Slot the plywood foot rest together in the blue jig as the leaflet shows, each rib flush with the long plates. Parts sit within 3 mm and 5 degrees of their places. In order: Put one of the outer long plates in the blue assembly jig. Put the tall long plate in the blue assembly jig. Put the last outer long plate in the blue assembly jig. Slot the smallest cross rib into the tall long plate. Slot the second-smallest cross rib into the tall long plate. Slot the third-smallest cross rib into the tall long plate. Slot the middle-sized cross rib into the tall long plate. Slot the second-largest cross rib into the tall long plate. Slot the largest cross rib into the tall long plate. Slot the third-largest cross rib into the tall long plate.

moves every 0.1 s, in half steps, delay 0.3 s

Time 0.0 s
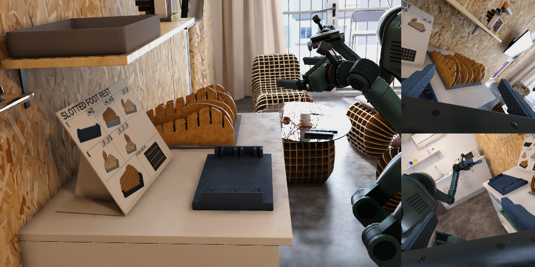C518 R612564714478507403405523523110e680609753 L557562577435507576570465562110e644613539

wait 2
R498500498
R492500496502498498500
R488500493
R484500489504498496500
R479498485506496496500e472492509
R475498483506496494500e466488509
R471500481508496494500e464484512
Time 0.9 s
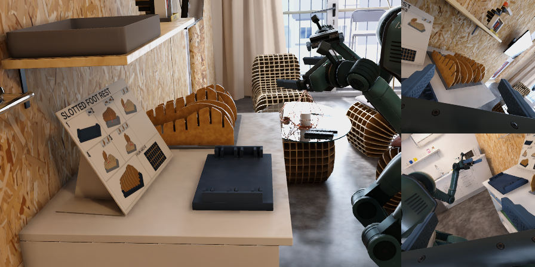C518 R611564713479508403405524522110e679608754 L556562577435507576570465562110e644613539

R469502479510496492500e465478515
R465504477512498492500e461474518
R461504478516498489500
R461504478518500489500
